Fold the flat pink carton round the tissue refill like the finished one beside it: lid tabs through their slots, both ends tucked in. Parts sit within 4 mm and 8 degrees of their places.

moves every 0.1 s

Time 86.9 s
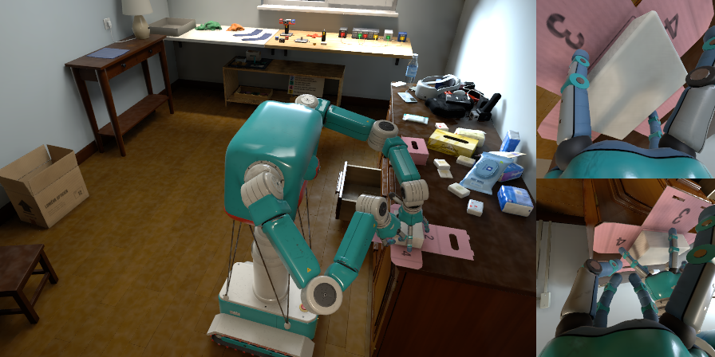C535 R610706460555579527549443566018t500485623i596500608m500516623r483500623e541694393 L633723487520596522522474594126t500598605i570500626m500403607r435500626e614660547

Li504500498r491500497
Li504500498
hold
Lr499500499
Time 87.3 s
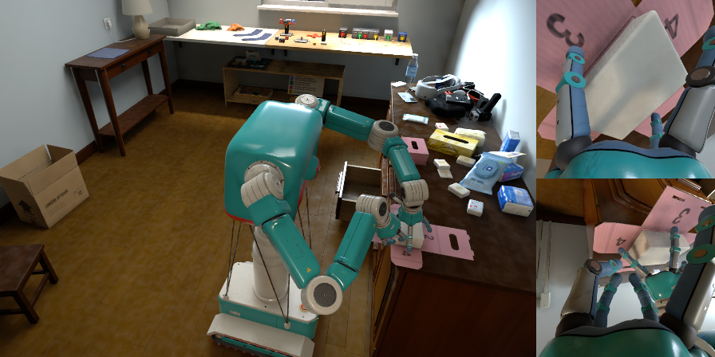C535 R610706460555579527549443566018t500485623i596500608m500516623r483500623e541694393 L633723487520596522522474594126t500598605i573500624m500401606r428500624e614660547

L499496500i500500499
L499485500
L500473500
L501467501499500500500e504480504
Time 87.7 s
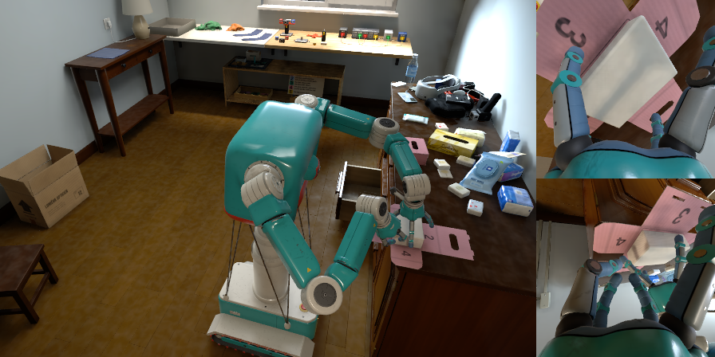C535 R610706460555579527549443566018t500485623i596500608m500516623r483500623e541694393 L633716487520596521522475594126t500598605i573500623m500401606r428500623e615657547

L503468502497499500500
L508472506492498501500
L514477511486498501500
L522482517479496501500
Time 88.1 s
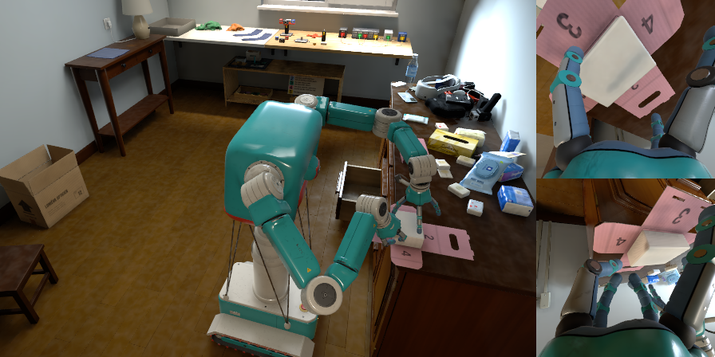C535 R610706460555579527549443566018t500485623i596500608m500516623r483500623e541694393 L638705490518598507519490598126t500598605i573500623m500401606r428500623e618651555

L528486521474495502500
L532489523471495502500
R501500501500501499500 L532490523470495502500
R511507505498507492500 L531490522470494502500
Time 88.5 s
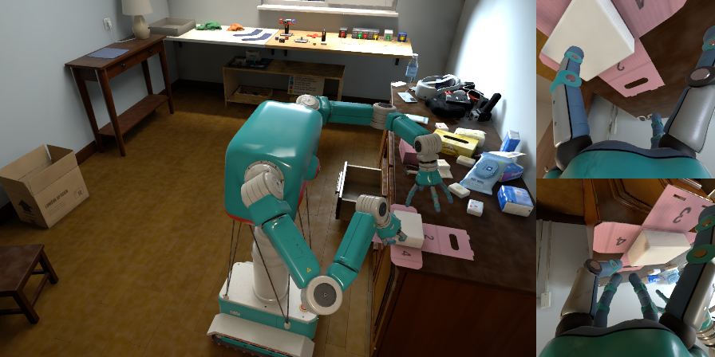C535 R611707461557578525549442565018t500485623i596500608m500516623r483500623e541694394 L652700498516593466511532594126t500598605i573500623m500401606r428500623e622657582

R522514510495512485500 L531490522470494502500
R527517513494514481500 L532490523470495502500e489521547
R526516512495514481500 L530491522472495502500
R515509508497509488500 L518493513483496501500
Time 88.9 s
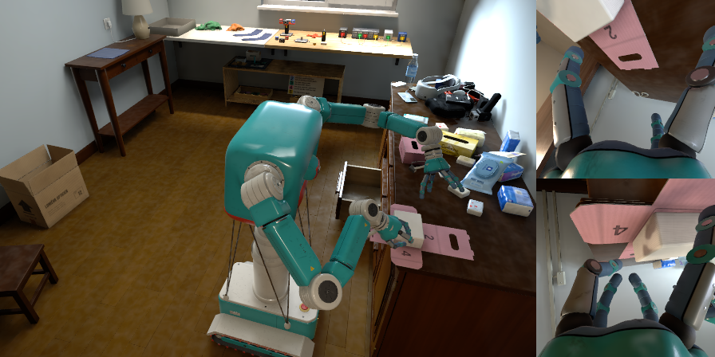C535 R622714466578562508546434560018t500485623i596500608m500516623r483500623e543703403 L665697507517572433502568573126t500598605i573500623m500401606r428500623e618666602

R505502503 L505497504
hold
R499498500500500499500 L499499500500500500500
R499498500
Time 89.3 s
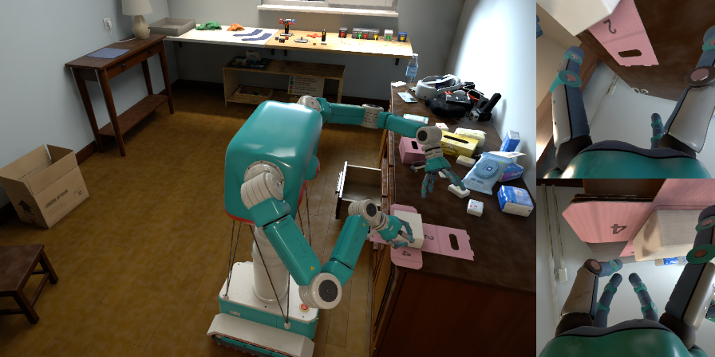C535 R623714466580560506545434560018t500485623i596500608m500516623r483500623e543705405 L665696507518571432502569572126t500598605i573500623m500401606r428500623e617667604

hold
hold
hold
R500509501507504504500 Lt500473516i491500500m500534517r508500500
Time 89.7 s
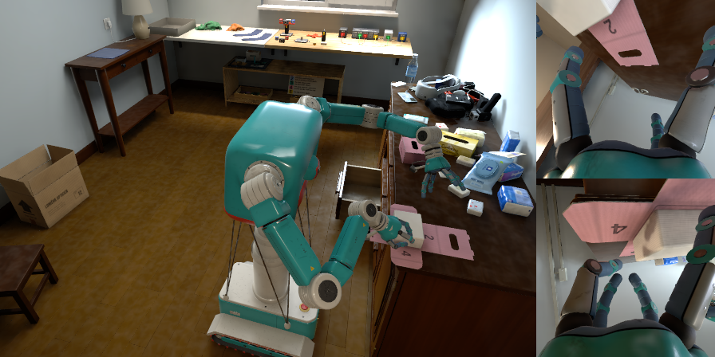C535 R623714466580560507546433559018t500485623i596500608m500516623r483500623e542705405 L665696507518571432502569572126t500597606i572500623m500402607r428500623e617668604

R501520501514508508500 Lt500462518i488500500m500538517r512500500
R501524502516509510500 Lt500468513i489500500r511500500
R501523502514509509500 Lt500483504i489500499m500520503r510500499
R500517501508506505500 Lt500493501i496500500m500508501r503500500
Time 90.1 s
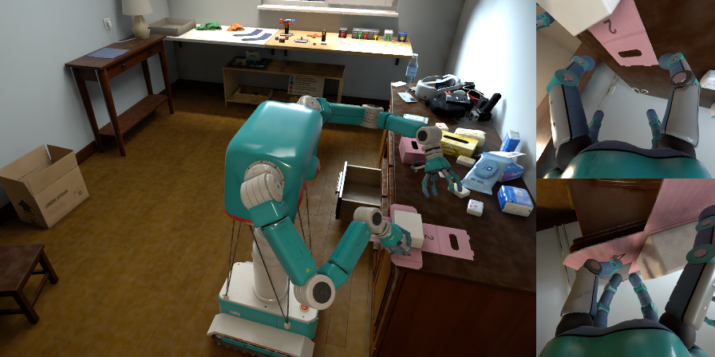C535 R623725466572569510562430537018t500485623i596500608m500516623r483500623e540710410 L665696507518571432502569572106t500561623i557500623m500441623r443500623e617668604

R499511501500502500500 Li495500500m500506500r504500499
R499504502489499495500 Lt500497500m500504500r503500500
R498501503483499491500t500498501 Lt500496500
R498501502487499493500t500495503i504500497 Lt500501500i493500500m500508500r507500500
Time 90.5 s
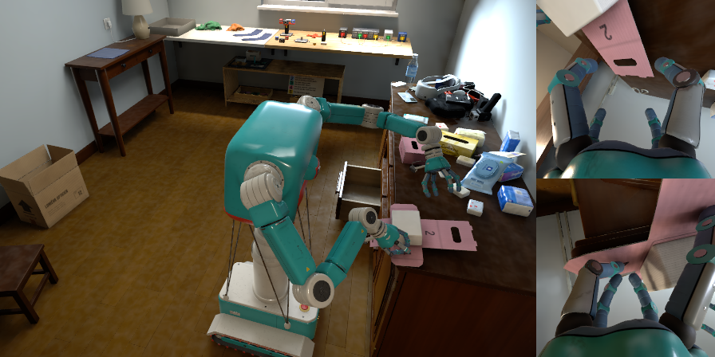C535 R623726467578563501555431547014t500488621i597500608m500516623r483500623e539712411 L665696507518571432502569572097t500556624i554500623m500446623r446500623e617667604

Rt500492504i504500496 Lt500490501i477500499m500523499r523500499
Rt500488506i504500496 Lt500499500i497500500m500503501r503500500
Rt500485506i499500500 Lt500499499i507500500m500493500r493500500
Rt500482506
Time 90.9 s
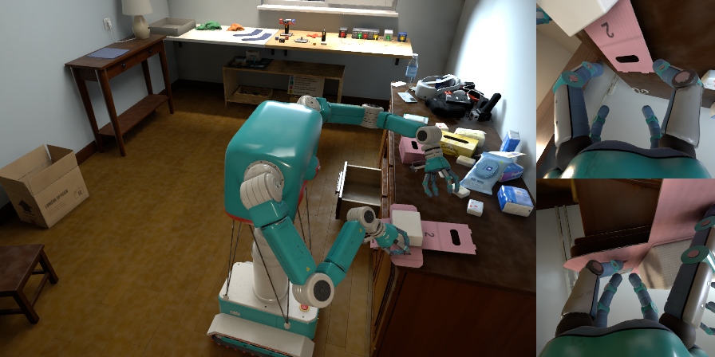C535 R623726468578562501554431548017t500486624i600500605m500516623r483500623e539712412 L665696507518571432502569572090t500554623i549500624m500451623r450500624e617668604

R500503499t500482504i501500499
hold
R499504498498501501500
hold
